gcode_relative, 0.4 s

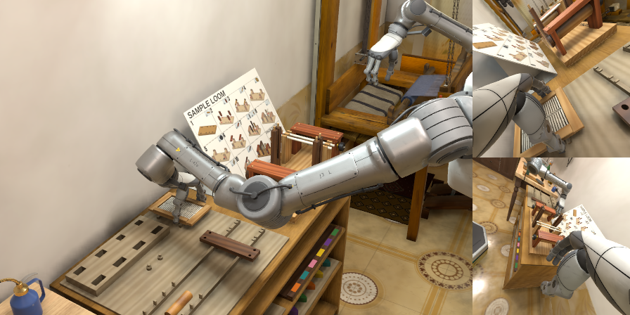R 648 -268 1003, -1 0 -100, 12 99 0, 43, tips 14 21 134, 25 80 136, 7 80 135, -11 43 71. L 669 483 784, 0 1 -100, -39 92 1, 96, tips 10 5 134, 26 -107 135, 7 -107 136, -11 -44 68. Base. Camera -424 1069 1678, 71 -49 -51, -58 -82 -2

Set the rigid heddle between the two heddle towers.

T1 G91 G1 X0.0 Y0.0 Z0.0 A0.0 B0.0 C0.0 S43.2
T2 G91 G1 X-11.9 Y-5.7 Z48.5 A-0.7 B-0.2 C0.0 S80.8
T2 M100 (index) 0.1 1.4 0.0
T2 M100 (middle) 0.4 1.3 -1.1
T2 M100 (ring) 0.0 -1.1 -4.8
